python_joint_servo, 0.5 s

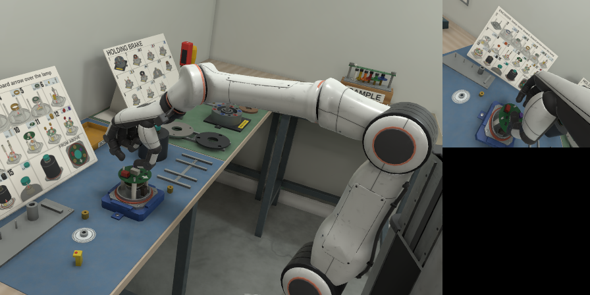R joints 35 -15 115 -2 45 -26, 498 -254 974, 8 -3 -100, 89 -44 8, 14, tips 24 42 155, 24 92 157, 9 62 106, -14 57 94, -30 56 84. Torso joints 315. Base. Camera 355 604 1489, -8 -89 -45, -99 2 14
arm.servo_j([0.618, -0.265, 2.013, -0.030, 0.791, -0.462])
arm.gripper.move(0.014)
arm.move_thumb(0.024, 0.042, 0.155)
arm.move_index(0.024, 0.092, 0.157)
arm.move_middle(0.009, 0.062, 0.106)
arm.move_ring(-0.014, 0.057, 0.094)
arm.move_little(-0.030, 0.056, 0.084)
torso.move(0.315)
base.move(0.000, 0.000, 0.000)

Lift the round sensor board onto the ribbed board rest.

arm.servo_j([0.669, -0.270, 2.014, 0.017, 0.817, -0.563])
arm.move_middle(0.009, 0.062, 0.105)
